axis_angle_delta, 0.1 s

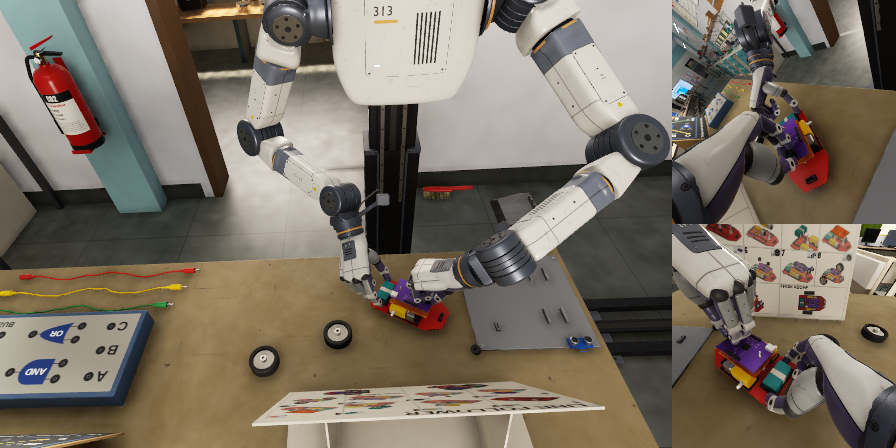R 381 -60 25, 16 51 -84, 96 -26 2, 34, tips 20 14 124, 17 82 125, 6 44 73, -10 40 65, -22 40 58. L 436 27 67, 2 -9 -100, 49 87 -6, 8, tips 20 -33 124, 25 -58 125, 8 -53 125, -10 -43 56, -22 -42 51. Base. Camera 932 -108 771, -72 -5 -70, -1 100 -7

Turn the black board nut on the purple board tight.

right position: -0.2 -0.1 -1.0; rotation: -0.67 0.72 -0.19 1.1; gripper: 3.2; thumb: -0.5 0.1 0.0; index: -0.1 -0.3 0.0; middle: 0.0 0.0 -0.1; ring: 0.0 0.0 0.0; little: 0.0 0.0 0.0
left position: 0.0 0.2 -0.2; rotation: 0.73 0.26 -0.63 0.4; gripper: 0.0; thumb: -0.3 -2.9 -1.3; index: -0.4 1.6 -0.6; middle: -0.3 1.3 -0.7; ring: 0.0 0.0 0.0; little: 0.1 0.1 0.0
base: 0.0 0.0 0.0
